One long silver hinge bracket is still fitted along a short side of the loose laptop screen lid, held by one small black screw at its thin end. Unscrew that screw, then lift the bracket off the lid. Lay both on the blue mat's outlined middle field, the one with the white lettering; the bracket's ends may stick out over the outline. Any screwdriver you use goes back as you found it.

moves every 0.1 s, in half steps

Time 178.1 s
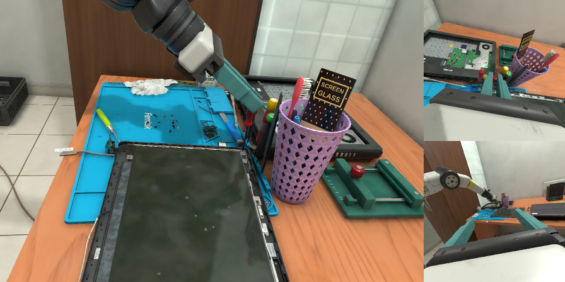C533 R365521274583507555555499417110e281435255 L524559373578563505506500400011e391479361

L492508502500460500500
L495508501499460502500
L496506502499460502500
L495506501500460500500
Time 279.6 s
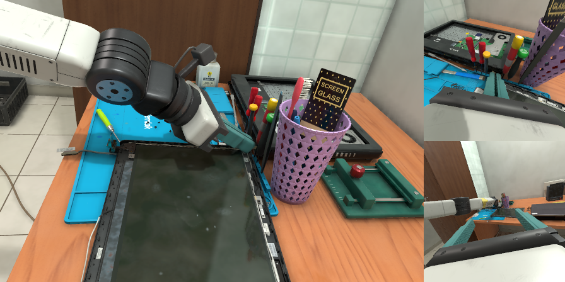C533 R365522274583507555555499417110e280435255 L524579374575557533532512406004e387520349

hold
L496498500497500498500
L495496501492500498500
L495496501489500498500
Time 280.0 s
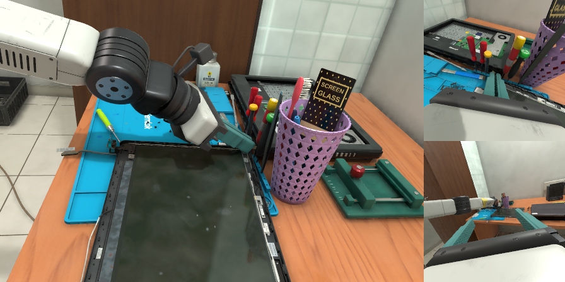C533 R365522274583507555555499417110e280435255 L524579374576557531533508406004e387519348

L495496501489500495500
L495498501490500497500
L495496501492500498500
L496494502492500498500
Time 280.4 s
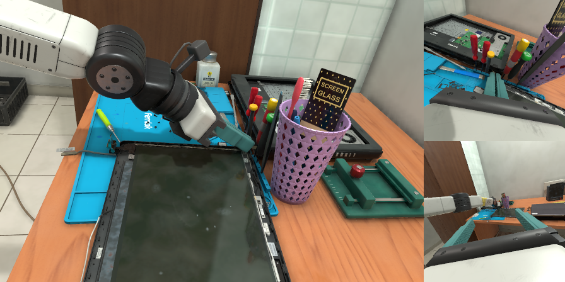C533 R365522274583507555555499417110e280435255 L524579374577557527533500405002e387516346

hold
L496498502498500499500
L496498502
hold
L495498501
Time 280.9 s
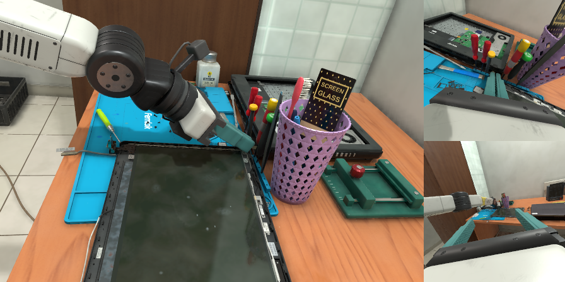C533 R365522274583507555555499417110e280435255 L524579374578557526533499405002e387515346

L496498500
hold
hold
L495494501
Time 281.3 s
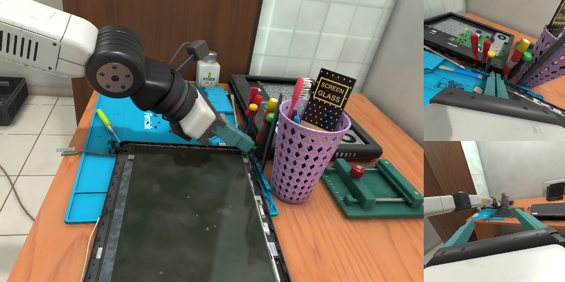C533 R365522274583507555555499417110e280435255 L524579373578557526533499406002e387515346

L493488503500500500506
L489476503500504500500
L481470500499510502512
L478472501498510503500
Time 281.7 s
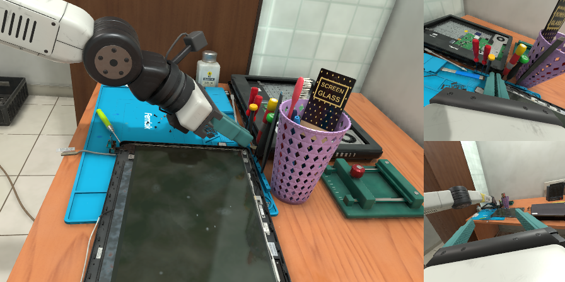C533 R365522274583507555555499417110e280435255 L522575374578558523529499404014e387506343

L480480502498508503500
L482488503498510503500
L484488504498510503500e512436542
L482492506498508503500e511442551
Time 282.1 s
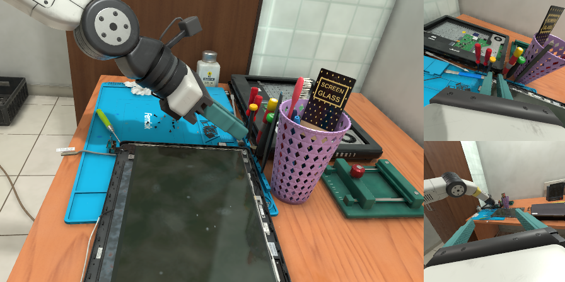C533 R365522274583507555555499417110e280435255 L520572374579560517523498403014e389489350

L476502509499508506500e515442575
L482486503498510503503e514438597
L485468505496516502500
L485464517495520504500
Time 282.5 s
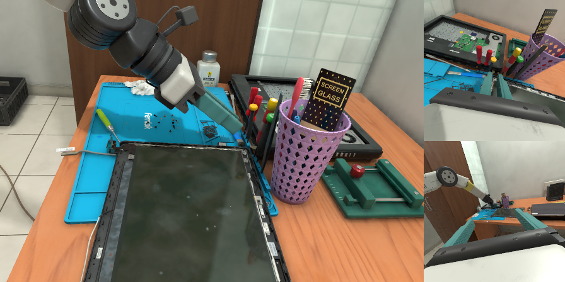C533 R365522274583507555555499417110e280435255 L517569375578562510515497401014e392475370

L489468533497518505500
L496474542497516505500
L500476547495516504500
L500476549495514504500
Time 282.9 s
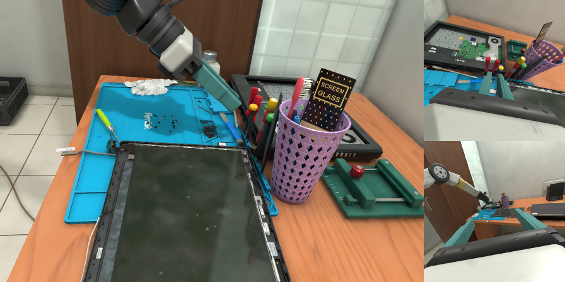C533 R365522274583507555555499417110e280435255 L516563383577564499503495400017e391469387

L506480536498510503500
L509490520499508502500
L509496508499504502500
L509498505
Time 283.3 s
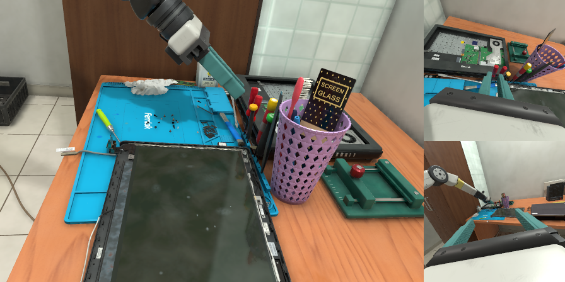C533 R366522274583507555555499417110e280435255 L518561389575566494497494400017e391471390

hold
hold
hold
L497498501
hold
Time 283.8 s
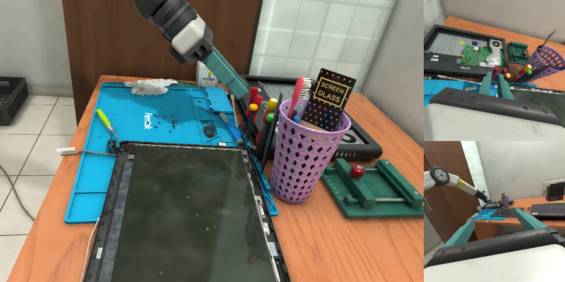C533 R366522274583507555555499417110e280435255 L519561389575566494497494400017e392472389

hold
L500498500
L506498501
L512500500
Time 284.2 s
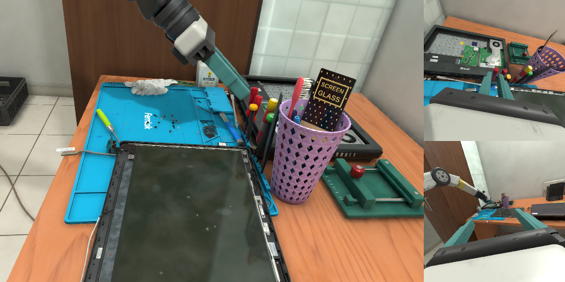C533 R365522274583507555555499417110e280435255 L521561389575566494497494400017e392473388

L514500499
L513500498
L512498500
L510498499
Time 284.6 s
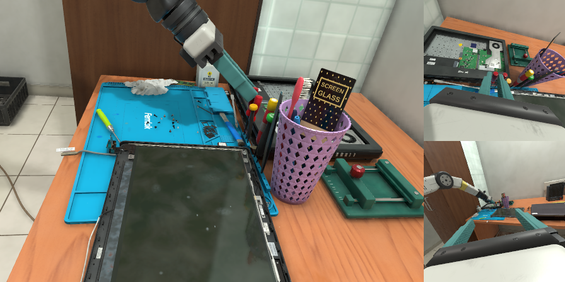C533 R366522274583507555555499417110e280435255 L524562389575566494497494400017e393478385

L508498498
L505498499
L503498499
hold
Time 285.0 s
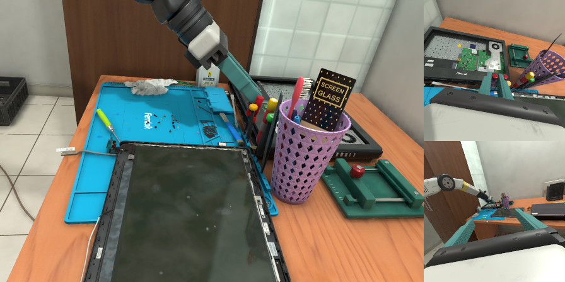C533 R366522274583507555555499417110e280435255 L526562389575566494497494400017e394482384

hold
L497498501499500497483
hold
L497498501500500500500
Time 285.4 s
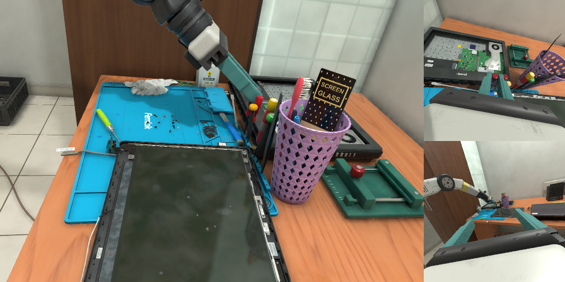C533 R365522274583507555555499417110e280435255 L526562389576565494497494400016e394482385

hold
L496496500
hold
hold
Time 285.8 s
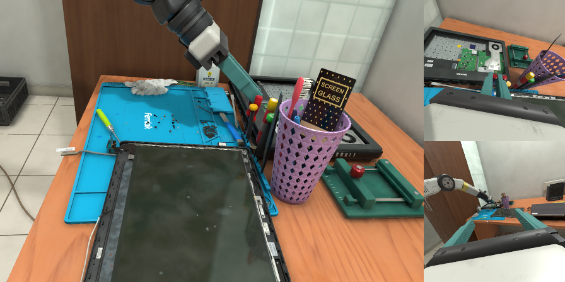C533 R366522274583507555555499417110e280435255 L526562389575565494497494400011e394482384

hold
hold
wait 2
L495496501
hold
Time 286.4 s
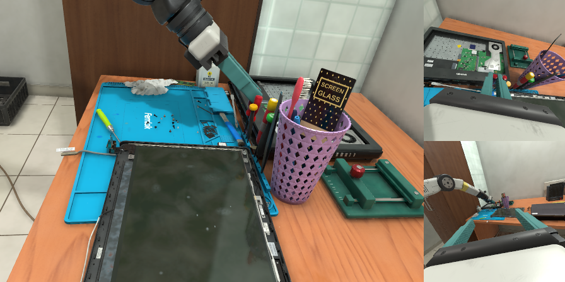C533 R366522274583507555555499417110e280435255 L526562389576565494497494400011e394482385

hold
L496494502
L496492502
L496488502
L496484502
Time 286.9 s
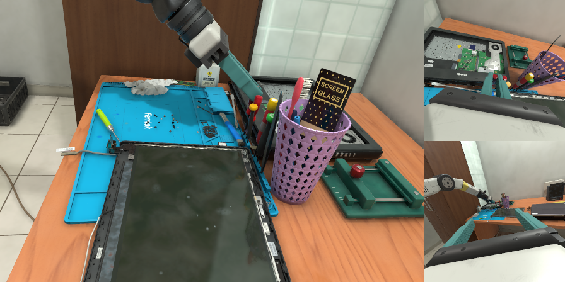C533 R366522274583507555555499417110e280435255 L526561389575566493497493400011e394481385

L496482502
L496482502
L496484502
L496484500
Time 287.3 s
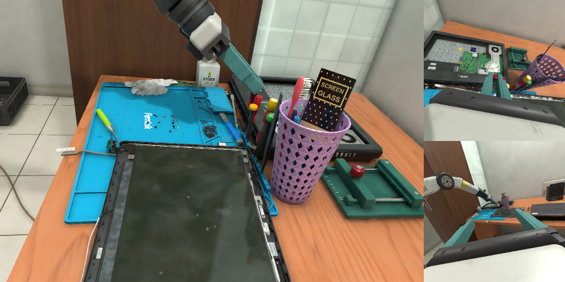C533 R365522274583507555555499417110e280435255 L527558389575565494497494400011e394479384

L496484500
L497486501
L497488501
L495490501
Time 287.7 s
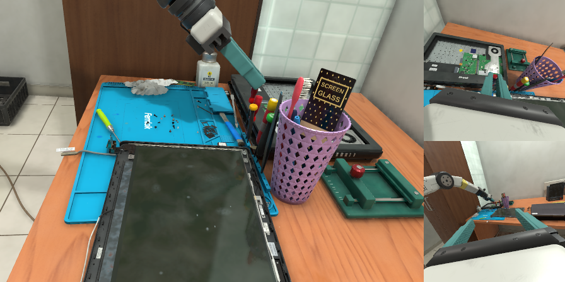C533 R366522274583507555555499417110e280435255 L527555389575566494497494400011e393478384

L487494502501502498500
L479496496504506498500
L467498489507512497500
L461496483508516495500
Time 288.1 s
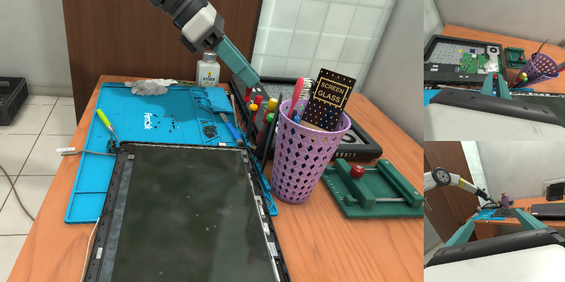C533 R366522274583507555555499417110e280435255 L523555388576564492493497400011e392472388

L470496477505520496500
L483496466502524497500
L494496459501526498500
L500496458500528500500
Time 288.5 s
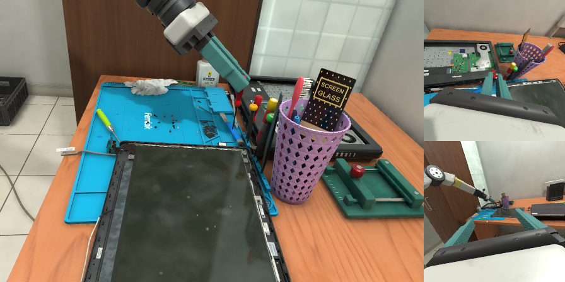C533 R365522274583507555555499417110e280435255 L519555382575563482476501403011e390469397

L501498456498528499500e509532496
L504500463498528499500e511538493
L510500471500524500500e513548494
L512506484500520500500e514558492
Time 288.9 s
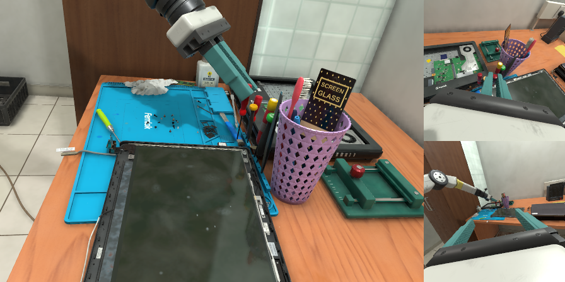C533 R366522274583507555555499417110e280435255 L521555373570563467457500410011e392476397

L513508494498514499500
L511506497498512499500
L504504500
L500502500501502498500
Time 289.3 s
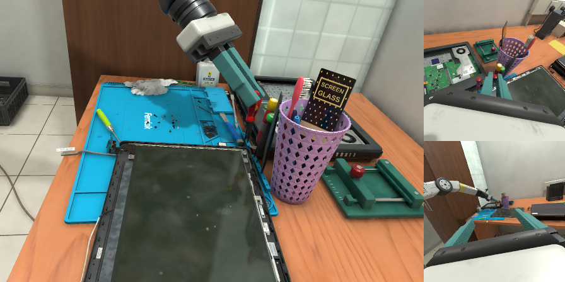C533 R366522274583507555555499417110e280435255 L524557373567563460449500414011e394487396

hold
hold
hold
L496500500498500499500
L497504498
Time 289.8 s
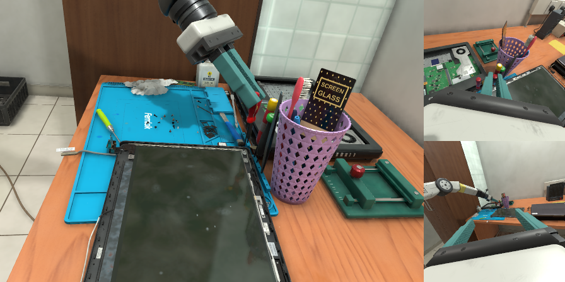C533 R365522274583507555555499417110e280435255 L524558373567563460449500414011e394487396

L497508498
L497510498500498500500
L497506501500484500500
L496506502500468500500
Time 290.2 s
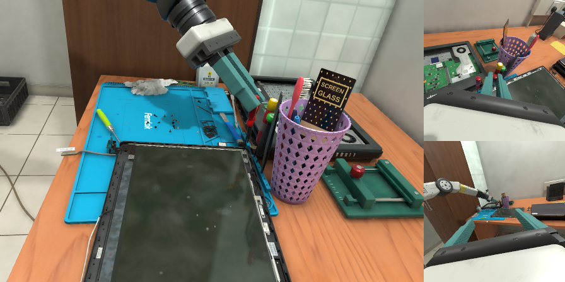C533 R365521274583507555555499417110e280435255 L524559372569562463453500412011e394486396

L495506501500462500500
L495506504499462502500
L493508503499462502500
L493508503499460502500
